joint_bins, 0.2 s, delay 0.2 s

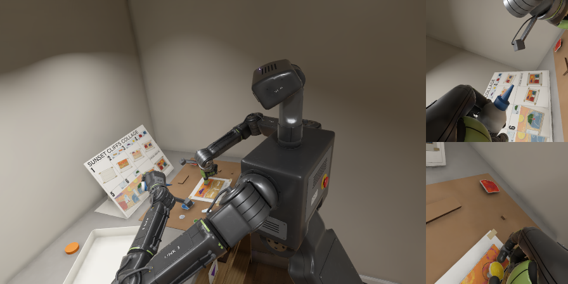R joints 80 29 -101 98 51 -99 131, 504 -176 20, 0 1 -100, 52 -86 -1, 12, tips 18 28 106, 17 64 108, 6 45 64, -10 42 58, -21 41 52. L joints 46 57 -58 127 8 -38 28, 522 133 175, 75 -5 -66, -43 73 -54, 5, tips 15 -34 123, 20 -55 125, 4 -52 124, -12 -51 122, -27 -60 109. Torso joints 454. Base. Camera -222 634 769, 57 -69 -44, -80 -60 -9

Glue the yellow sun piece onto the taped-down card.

124 125 128 121 127 129 131 0 128 128 128 128 128 128 128 128 128 128 128 128 128 128 128 128 128 128 128 128 128 128 0 128 128 128 128 128 128 128 128 128 128 128 128 128 128 128 128 128 128 128
